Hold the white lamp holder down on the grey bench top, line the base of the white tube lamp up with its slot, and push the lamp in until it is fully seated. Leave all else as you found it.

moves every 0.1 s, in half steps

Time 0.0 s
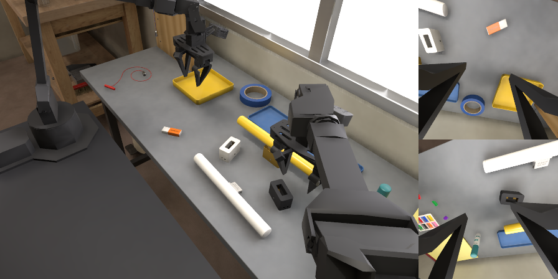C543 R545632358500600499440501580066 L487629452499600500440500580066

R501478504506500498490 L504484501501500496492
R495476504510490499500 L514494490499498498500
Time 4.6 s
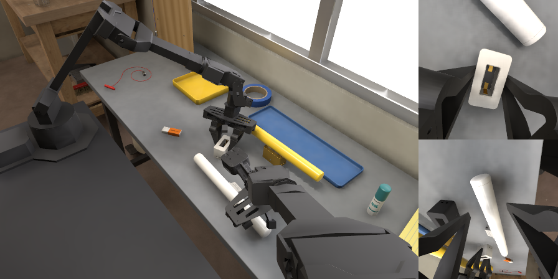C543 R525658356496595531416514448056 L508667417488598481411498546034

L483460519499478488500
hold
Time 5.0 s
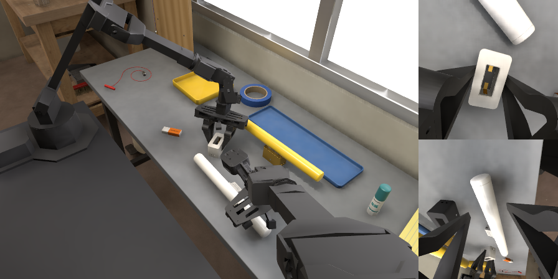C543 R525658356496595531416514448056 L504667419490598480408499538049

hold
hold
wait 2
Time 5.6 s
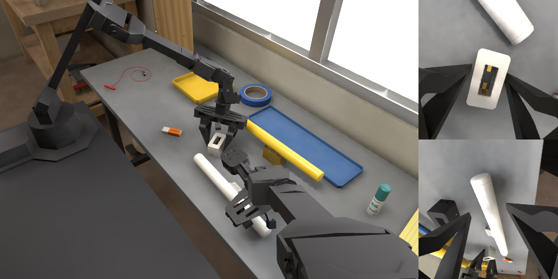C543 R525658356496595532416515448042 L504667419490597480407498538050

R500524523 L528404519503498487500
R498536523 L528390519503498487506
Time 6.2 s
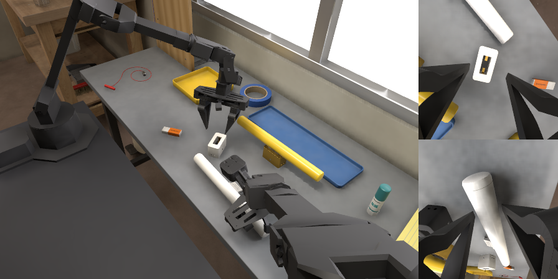C543 R525666359497595531416515447042 L504651422490598481407498537056

R498492515506500498460 L487368506501498489500
R498488515506500498470 L480374503
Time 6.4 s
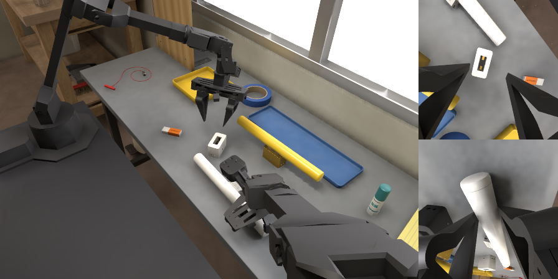C543 R525666359497595532416515447029 L502644422490598481407498537056

L482378503
R497488511504500501500 L486386502503498489500
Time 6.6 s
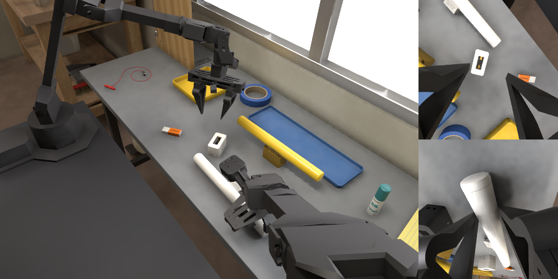C543 R525666359498595532417516447029 L501638422490598481407498537056

L490406501
hold
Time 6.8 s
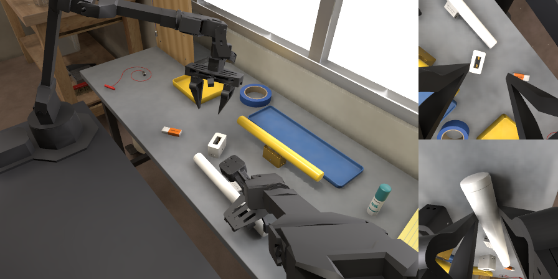C543 R525666359497595532416515447029 L499634422490598481407498536056

L504442501501500487500
hold
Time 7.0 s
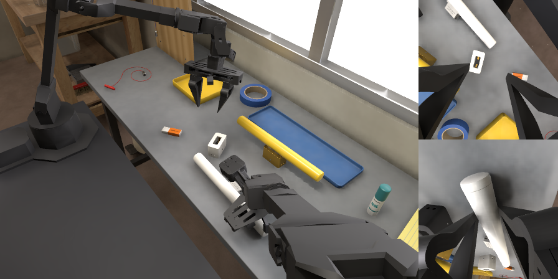C543 R525666359497595532416515447029 L499633422490598481407498536056

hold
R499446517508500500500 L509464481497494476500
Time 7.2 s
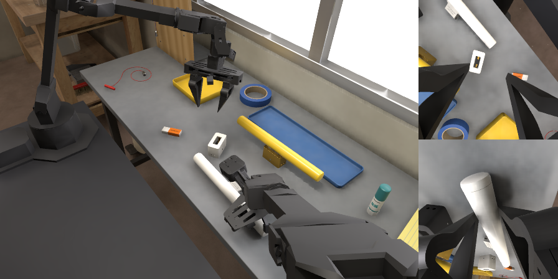C543 R525666359497595532416515447029 L499633422490598481407498536056

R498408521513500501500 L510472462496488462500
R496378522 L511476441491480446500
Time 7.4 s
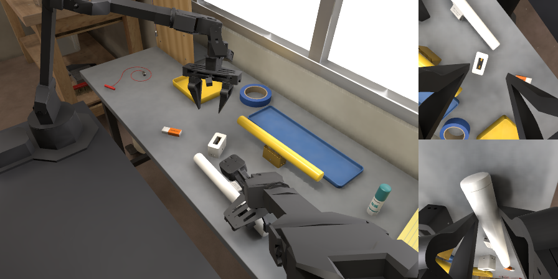C543 R525665359497595531416515447029 L500634420499598480406506533056

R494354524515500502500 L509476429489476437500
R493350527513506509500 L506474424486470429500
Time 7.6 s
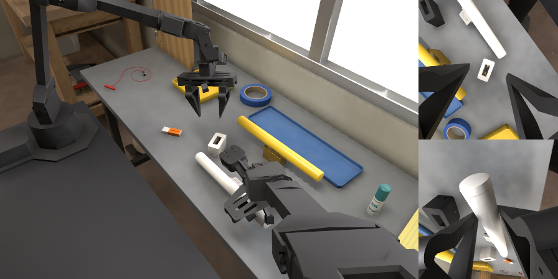C543 R525657360497595532416515447030 L500635415514596478406520526056

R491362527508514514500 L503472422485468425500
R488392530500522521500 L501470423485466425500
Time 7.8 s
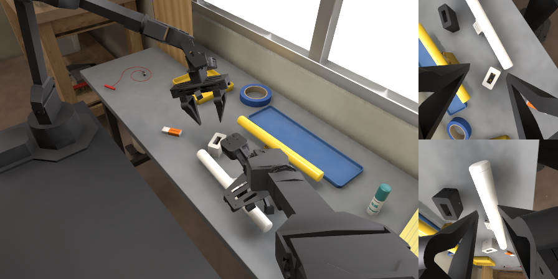C543 R524650361495595531414512450022 L500635409533591476409537517056

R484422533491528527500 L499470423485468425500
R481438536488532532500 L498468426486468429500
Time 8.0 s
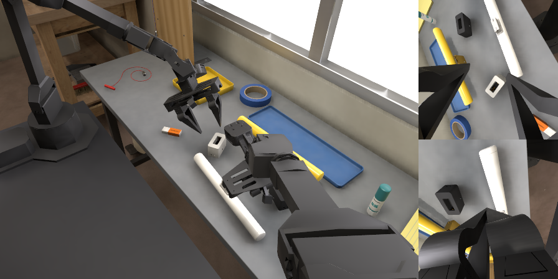C543 R523644363490595529410504457000 L500636403551583477416554508056

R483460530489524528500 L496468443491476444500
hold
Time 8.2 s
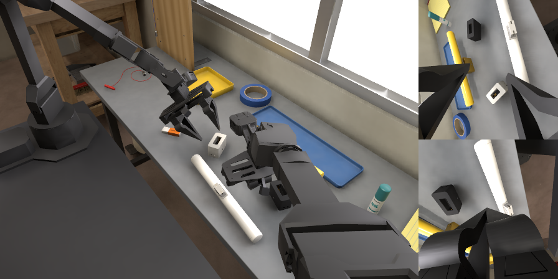C543 R522643365485595526407495463000 L500636399563575480423564501056

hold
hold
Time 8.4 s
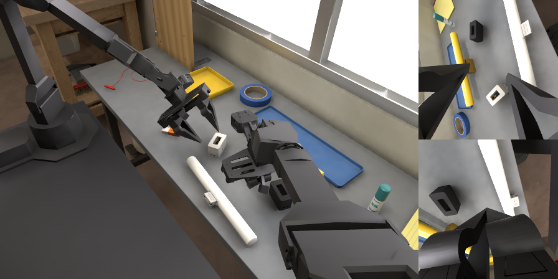C543 R521642365483595525407493464000 L500636398565573480425566500056

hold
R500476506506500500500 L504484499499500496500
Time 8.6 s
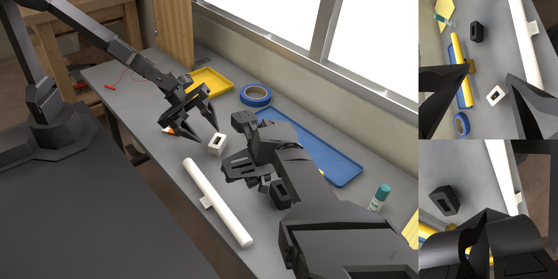C543 R521642365483595525407493464000 L500635397565573480425566500056

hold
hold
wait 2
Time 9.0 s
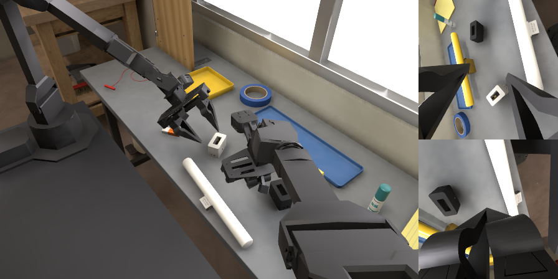C543 R521642365483595525407493464000 L500635398565573480425566500056

R489484491510498493540
R478494475514494484540
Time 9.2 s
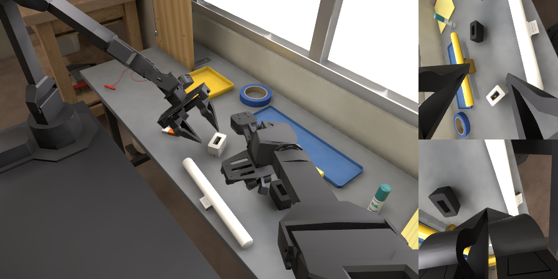C543 R521645364485596525407494464016 L500635398565573480425566500056

R465512458518488476540
R457516450522484473525
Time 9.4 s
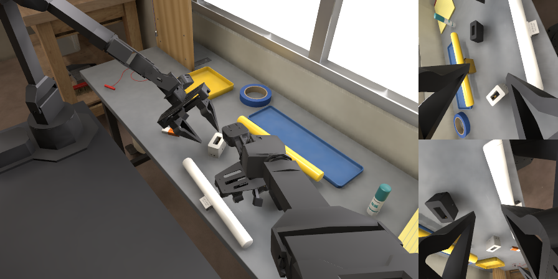C543 R518649360491596526408502461054 L500635398565573480425566500056

R454522448522480475500
R457520452521480480500
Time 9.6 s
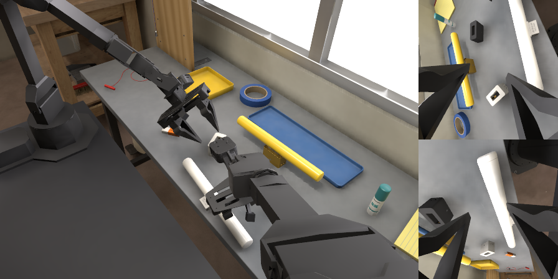C543 R515654355496596529410509457056 L500635398565573480425566500056

R467504470517484487500
R480484487
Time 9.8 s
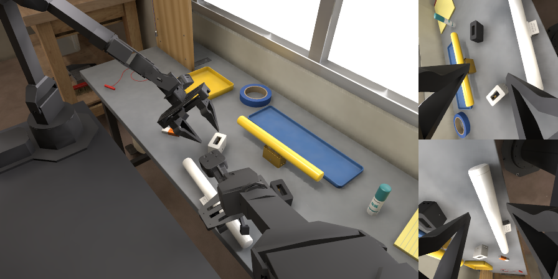C543 R513657352498595530413514453056 L500635398565573480425566500056

hold
hold
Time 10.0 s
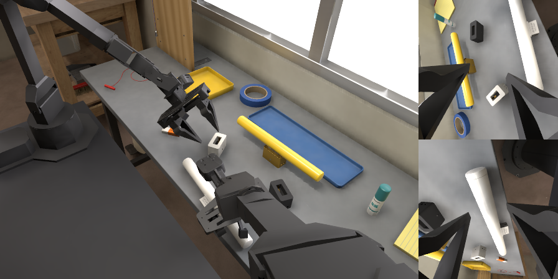C543 R512658351499595531413514452056 L500635398565573480425566500056

hold
hold
R496488516508500500494
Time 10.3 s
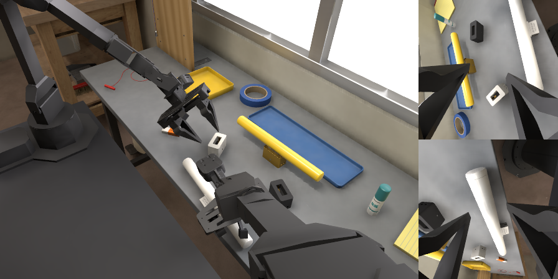C543 R512658351499595531413514452056 L500635398565573480425566500056

R497514518506500500486
R498530521
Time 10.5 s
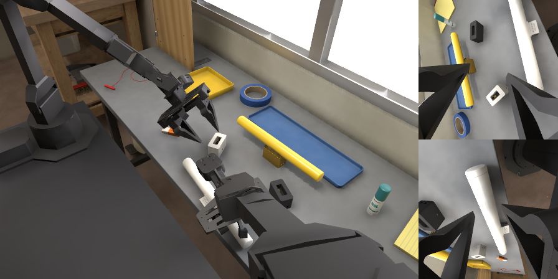C543 R512659352499595532413515453042 L500635398565573480425566500056

R498544523502498499500
R499536527
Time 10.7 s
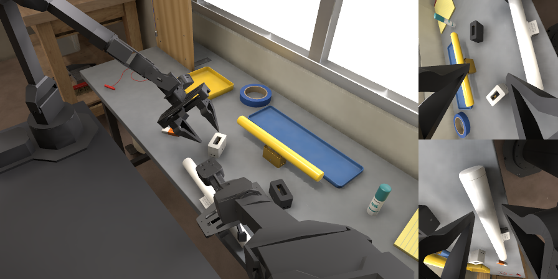C543 R512663352499595531413515452042 L500635398565573480425566500056

R502524529504500499500
R503510524
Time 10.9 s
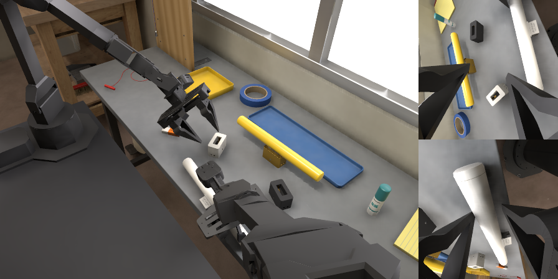C543 R512666354499595531414515452042 L500635398565573480425566500056

hold
hold
